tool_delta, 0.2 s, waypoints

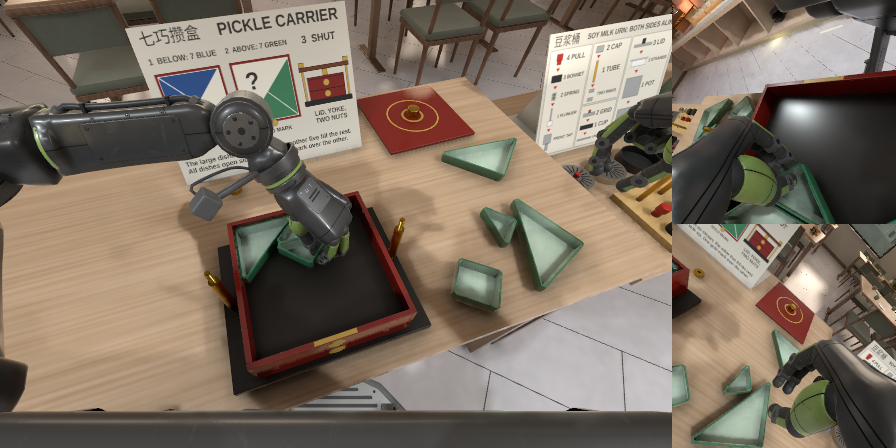R 367 280 276, 1 100 -1, -38 1 93, 18, tips 15 30 125, 24 63 126, 7 63 125, -10 40 66, -21 39 60. L -27 412 233, -3 100 2, -89 -4 46, 0, tips 15 -39 124, 23 -53 125, 6 -53 126, -10 -42 56, -22 -42 51. Base. Head 0 55. Camera 500, 0 82 57, 100 0 0

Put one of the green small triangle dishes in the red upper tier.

R500500500500500500499t500500500i500501500m500500500r500500500l500500500 L499500507t500485494i498508497m499507496r500500500l500500500 B500500500 E500498
